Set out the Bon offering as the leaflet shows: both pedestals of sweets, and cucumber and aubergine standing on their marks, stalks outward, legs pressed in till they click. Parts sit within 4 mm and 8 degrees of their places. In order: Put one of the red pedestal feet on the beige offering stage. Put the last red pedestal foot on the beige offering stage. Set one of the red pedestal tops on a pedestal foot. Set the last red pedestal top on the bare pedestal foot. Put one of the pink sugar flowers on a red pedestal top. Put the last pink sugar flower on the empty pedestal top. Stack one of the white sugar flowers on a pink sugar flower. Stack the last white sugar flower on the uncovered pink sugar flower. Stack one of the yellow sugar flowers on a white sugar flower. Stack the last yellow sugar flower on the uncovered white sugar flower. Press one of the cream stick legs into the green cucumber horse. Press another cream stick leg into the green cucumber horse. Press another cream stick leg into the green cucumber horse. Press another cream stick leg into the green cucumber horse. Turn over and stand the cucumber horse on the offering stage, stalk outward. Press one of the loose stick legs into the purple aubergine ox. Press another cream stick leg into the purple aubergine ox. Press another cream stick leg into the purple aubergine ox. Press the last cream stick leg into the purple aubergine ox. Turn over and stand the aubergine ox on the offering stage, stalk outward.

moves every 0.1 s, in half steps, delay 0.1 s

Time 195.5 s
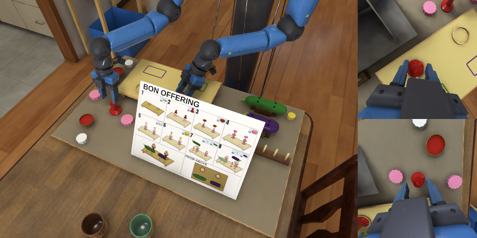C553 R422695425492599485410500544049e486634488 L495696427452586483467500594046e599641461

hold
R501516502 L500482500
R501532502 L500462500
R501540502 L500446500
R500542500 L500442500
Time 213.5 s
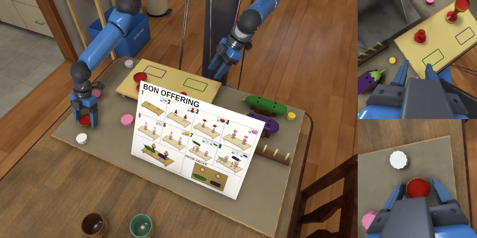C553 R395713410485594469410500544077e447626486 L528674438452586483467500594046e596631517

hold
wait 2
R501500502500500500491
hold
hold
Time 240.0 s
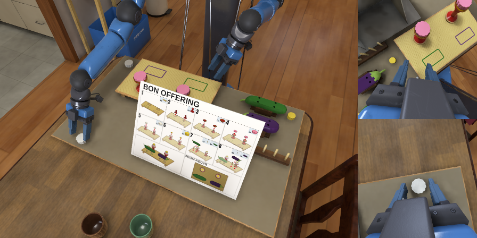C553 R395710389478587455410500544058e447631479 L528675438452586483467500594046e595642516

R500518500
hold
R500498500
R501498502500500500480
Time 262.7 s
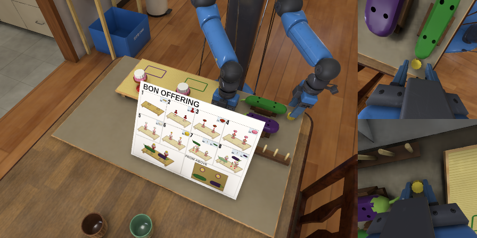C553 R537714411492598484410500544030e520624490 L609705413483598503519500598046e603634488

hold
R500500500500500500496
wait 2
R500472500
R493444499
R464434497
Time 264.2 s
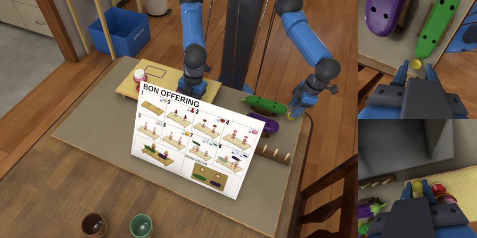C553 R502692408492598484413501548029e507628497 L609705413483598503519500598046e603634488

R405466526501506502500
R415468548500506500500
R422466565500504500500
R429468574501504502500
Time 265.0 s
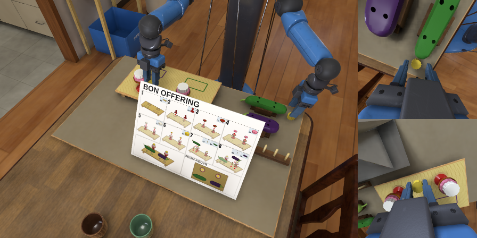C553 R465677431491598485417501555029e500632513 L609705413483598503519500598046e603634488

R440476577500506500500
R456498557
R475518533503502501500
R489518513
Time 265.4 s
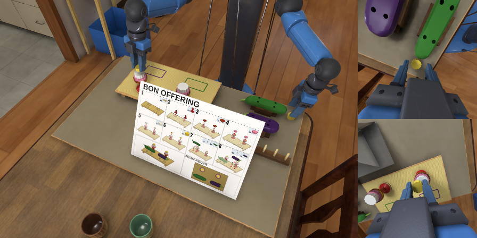C553 R453673447490598484418501558029e501634521 L609705413483598503519500598046e603634488

hold
hold
hold
hold
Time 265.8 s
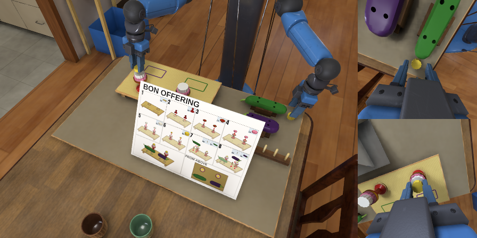C553 R452675448490598486419500558029e501634522 L609705413483598503519500598046e603634488

R501508502
R504518503
R504520503
R500516500
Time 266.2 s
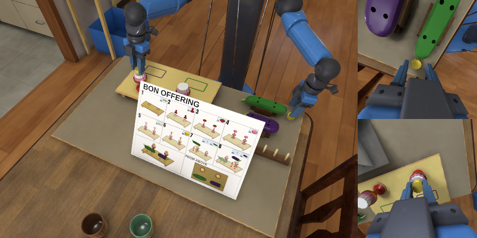C553 R452678449490598486419500558029e502634522 L609705413483599503519500598046e603634488

R500508500
hold
hold
R500502500500500500515
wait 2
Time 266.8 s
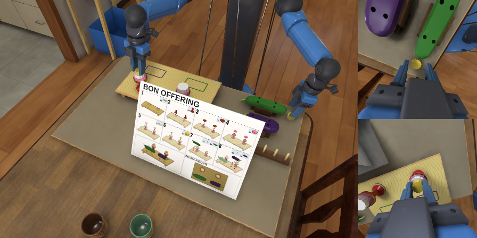C553 R452679448490598486419500558029e502634523 L609705413483598503519500598046e603634488

hold
hold
hold
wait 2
R500474500 L502516499
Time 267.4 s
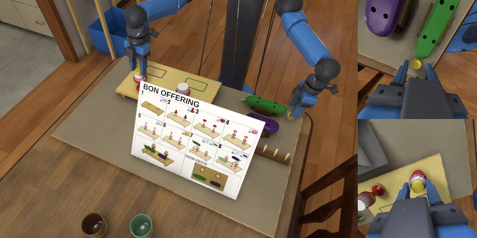C553 R452679449490598486419500558044e502634523 L609705413483598503519500598046e603634488

R500452500 L503534498
R500458500 L503536498
R500474500 L503532501
L502518499
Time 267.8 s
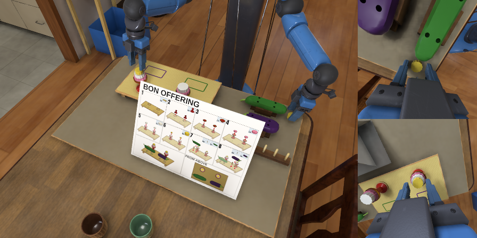C553 R452671449490598486419500558044e501634521 L609713413483598503519500598046e603634486

L500504500
hold
L500498500500500500480
hold
L500500500
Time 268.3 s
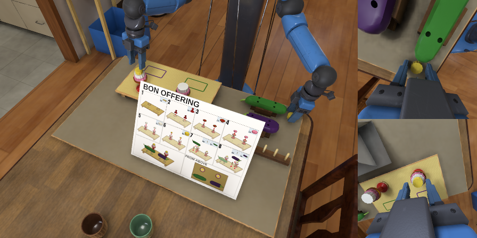C553 R452671449490598486419500558044e501634521 L609713413483598503519500598046e603634486

hold
hold
hold
hold
hold
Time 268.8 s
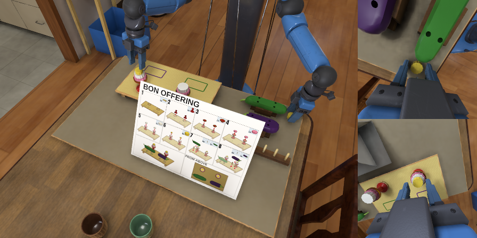C553 R452671449490598486419500558044e501634521 L609713413483598503519500598038e603634486

hold
hold
hold
L500500500500500500496
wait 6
L500472500
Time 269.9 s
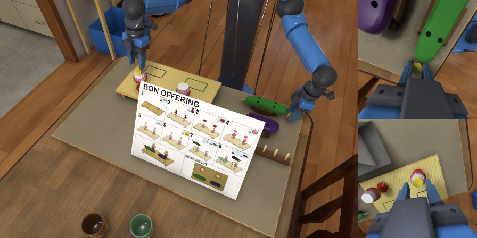C553 R452671449490598486419500558044e501634521 L609713413483598503519500598029e603634486

L496440500
L479422503500494500500
L457416508500488500500
L430430510500482500500
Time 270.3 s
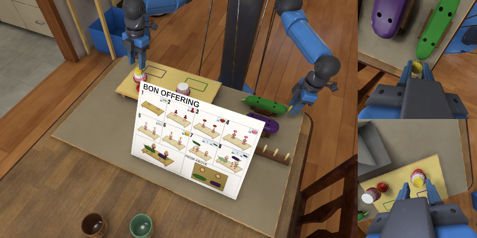C553 R452671448490598486419500558044e501634521 L606700413483599502515500599028e603634489

L408452512501476502500
L399468513501474502500
L395476513501472502500
L392476512501470502500
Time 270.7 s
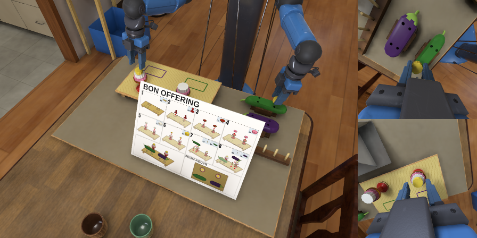C553 R452671449490598486419500558044e501634521 L586690416484599499498501600028e605633495

L393476514501470502500
L395476513499472503500
L393476514499472503500
L392476512502470503500
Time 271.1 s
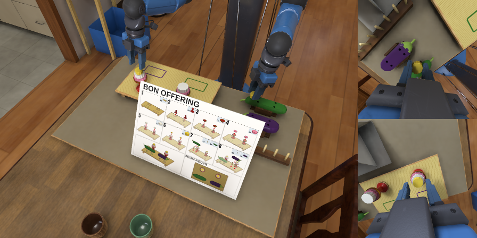C553 R452671449490598486419500558044e501634521 L563685418484599495476501597028e608634493

L395478513501470502500
L395476513501472502500
L393476514501472502500
L393476514501472502500
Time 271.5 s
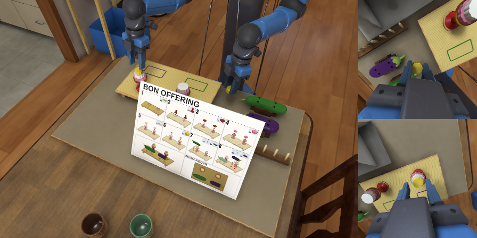C553 R452671449490598486419500558044e501634521 L540680421485599492455500589028e605634484

L395476513501472502500
L395476513501472502500
L395476513500472500500
L397476512500472500500
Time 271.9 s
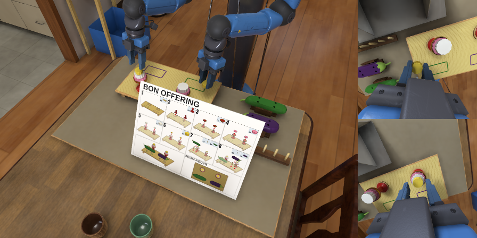C553 R452671449490598486419500558044e501634521 L517675424487599489437500577028e592633475

L401480512501472502500
L428500511501478502500
R501498502 L460520506498486501500
L485518502498492501500
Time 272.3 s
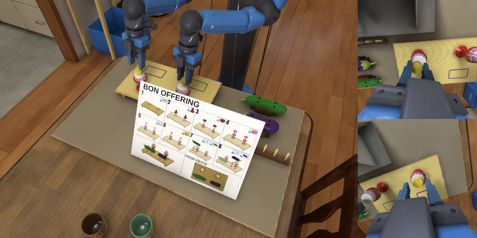C553 R452671449490598486419500558044e501634521 L498674427490599487423501564028e575628469

hold
hold
hold
hold
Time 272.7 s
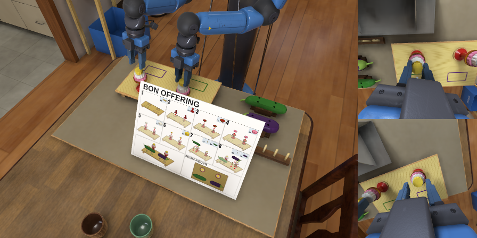C553 R452671449490598486419500558044e501634521 L497675427489598486422500562028e575628469

L500508500
L501518502
L501518502
L501514502
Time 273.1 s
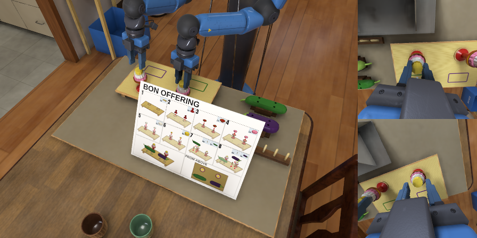C553 R452671449490598486419500558044e501634521 L497677427490598486422500562028e575628469

L501508502
hold
hold
L500502500502500499515
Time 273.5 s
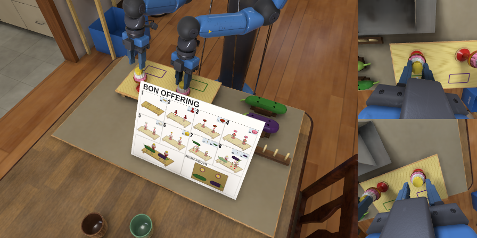C553 R452671449490598486419500558044e501634521 L497679427489598486422500562029e576629469

hold
hold
hold
hold
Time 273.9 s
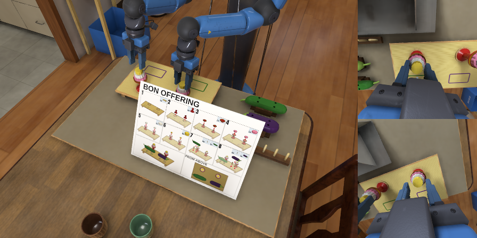C553 R452671449490598486419500558044e501634521 L497679427490599487422500562044e575629469

hold
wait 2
L502474499
L504452495500500500477
L522460474502496499500
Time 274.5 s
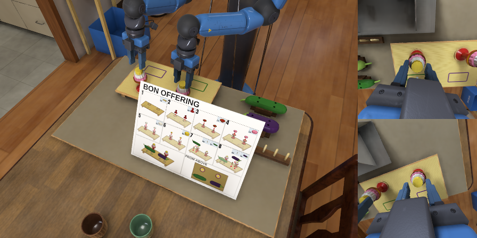C553 R452671449490598486419500558044e501634521 L498675427489599487422500563044e575629469

L543484450503492498500
L554512437505490497500
L559534433507488496500
L559542430506488494500
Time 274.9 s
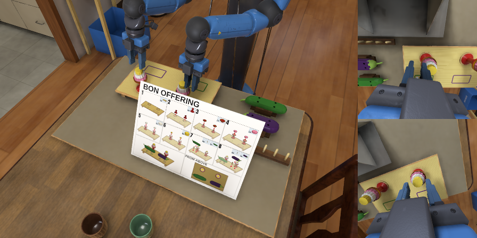C553 R452671449490598486419500558044e501634521 L509675414492599490417499556021e578629465

L558542431506490494500
L557540434505490497500
R500500500 L558542435505488497500
L550554442504488495500
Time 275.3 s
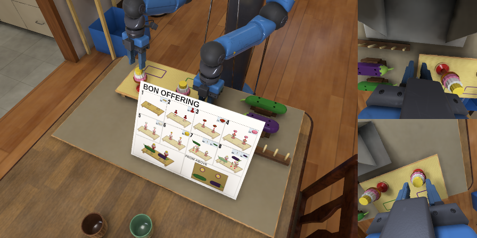C553 R452671449490598486419500558044e501634521 L520684400495600494414499550021e580628460

L539564455504490495500
L524560473503494496500
L509546488500496500500
L502524499
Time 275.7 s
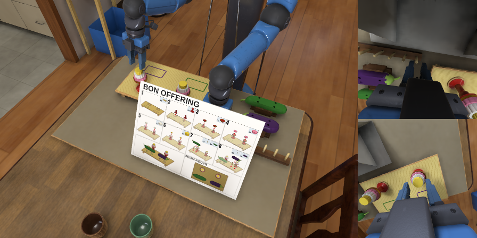C553 R452671448490598486419500558044e501634521 L527697392499600497411500545021e579626454

hold
hold
hold
L500500500
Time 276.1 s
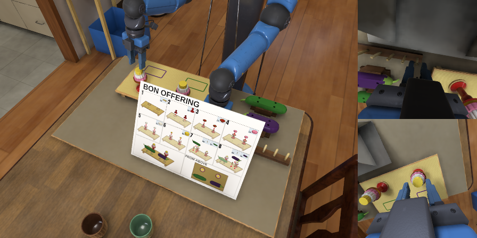C553 R452671449490598486419500558044e501634521 L527698392498600497410500544021e579626454

hold
hold
hold
L500514500
L500530500
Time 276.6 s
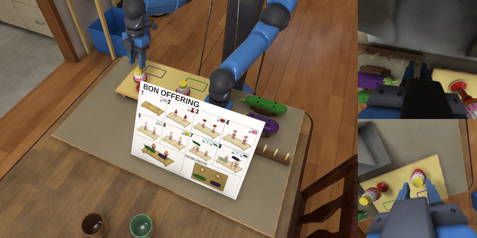C553 R452671449490598486419500558044e501634521 L527699392498600497410500544021e579626454

L500532500
L500526500
L500516500
hold
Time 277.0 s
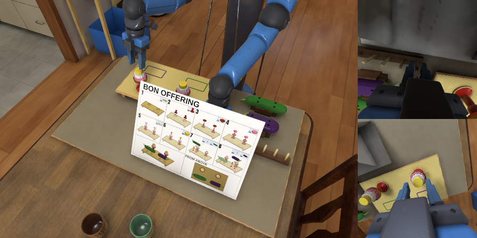C553 R452671449490598486419500558044e501634521 L527706392498600497410500544021e578625452

hold
L501498502500500500480
hold
hold
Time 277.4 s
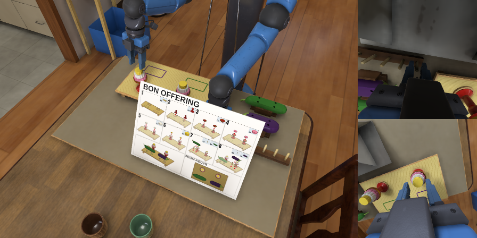C553 R452671449490598486419500558044e501634521 L527706392498600497410500544021e578625452

hold
hold
hold
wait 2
L500472500
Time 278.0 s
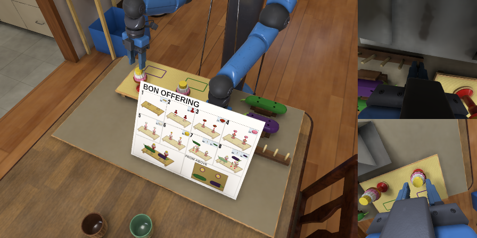C553 R452671449490598486419500558044e501634521 L527706392498600497410500544007e578625452

L506444503
L528438521
L555444540
L574462555
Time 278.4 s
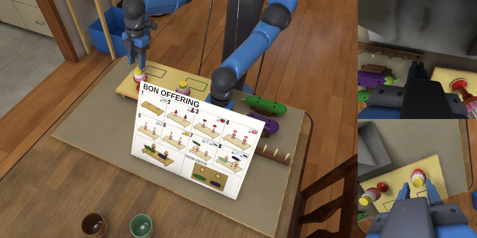C553 R452671448490598486419500558044e501634521 L530696394498600497410500544007e582628457

L585480562
L589488565
L588490563501500497500
L587490561
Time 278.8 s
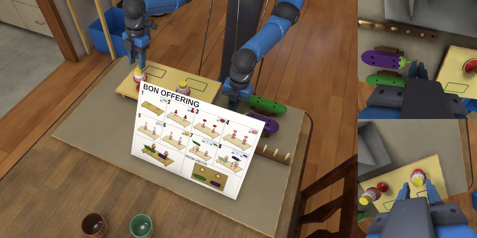C553 R452671449490598486419500558044e501634521 L547690407498600497410499544007e596633473

L588488563
L588488563
L584492560
L566500548
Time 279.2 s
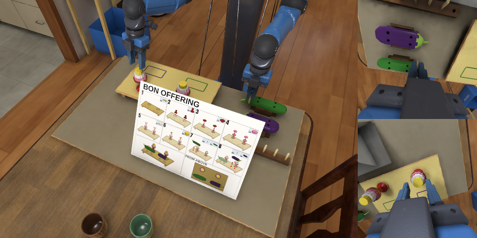C553 R452671449490598486419500558044e501634521 L567688420498600497410500544007e608634491

L541508532
L519508514
hold
hold
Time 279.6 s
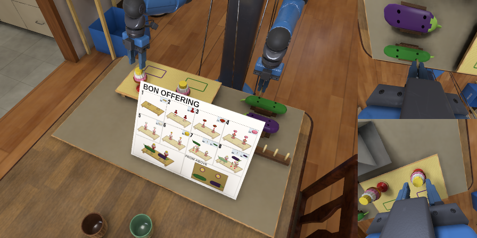C553 R452671449490598486419500558044e501634521 L577688428499600497410500544007e613632501

hold
hold
L495502491503498498500
L492506482510498497500
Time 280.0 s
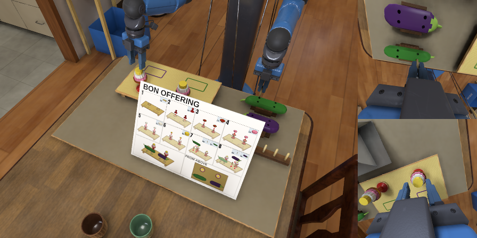C553 R452671449490598486419500558044e501634521 L577688427499600497410500544007e612632500

L491510480511500496500
L492512482510500497500
L495516491
L500518500
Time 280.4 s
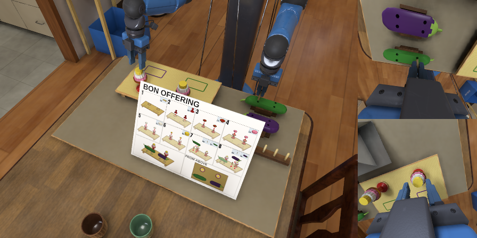C553 R452671449490598486419500558044e501634521 L575691423502600504410500543007e609633493

L502516503
L501512502
L500508500
hold
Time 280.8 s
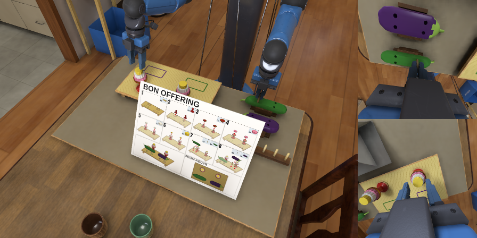C553 R452671449490598486419500558044e501634521 L575694424501600504410499543007e609634493

hold
hold
L500502500502500499500
L500504500503500498500
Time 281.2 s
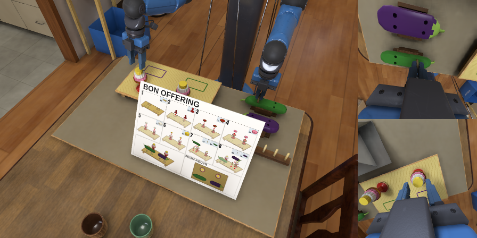C553 R452671449490598486419500558044e501634521 L575694424502600505410499543007e608634492

L500510500
L500514500502500499500
L501516502
L501518502
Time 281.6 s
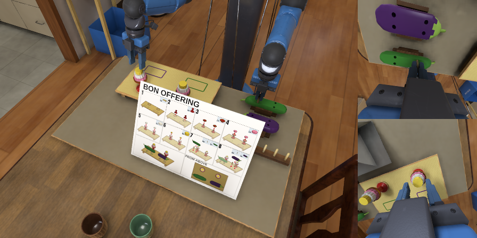C553 R452671449490598486419500558044e501634521 L575696423503600507410500543007e608634491

hold
hold
L501506502
hold
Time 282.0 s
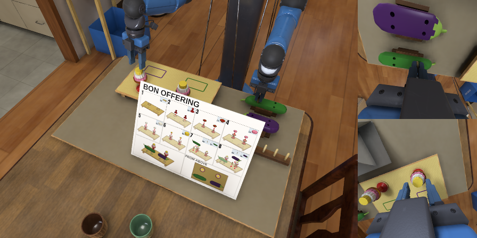C553 R452671449490598486419500558044e501634521 L575697423503600507410500543007e608634491

hold
L501502502
L501500502502500499513
hold
hold
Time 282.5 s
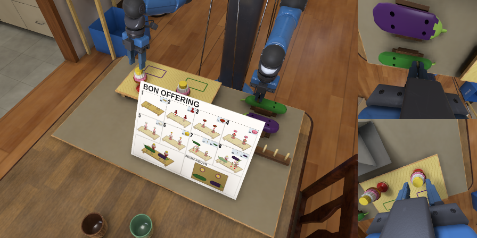C553 R452671449490598486419500558044e501634521 L575697424503600507410500543007e608634491

hold
hold
hold
hold
hold
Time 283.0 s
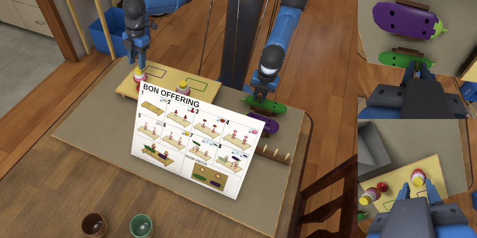C553 R452671449490598486419500558044e501634521 L575698424503600507410500543020e608634491

L498474497
L499450489
L504444470498500501500
L511452446
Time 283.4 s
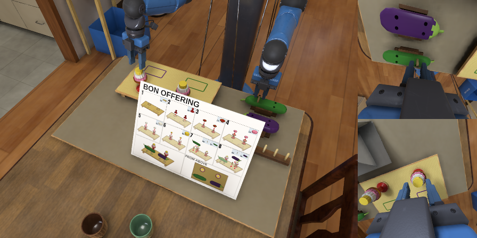C553 R452671449490598486419500558044e501634521 L575691422503600507410500543020e608634491

L518478426498500501500
L522506412
L525516406497500499500
L527516405496500500500
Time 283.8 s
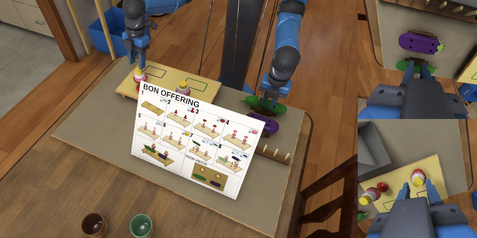C553 R452671449490598486419500558044e501634521 L580688402502600505410500543020e602634475

L526516407497500502500
L526516407496500500500
L525518406496500500500
L523518407494500501500
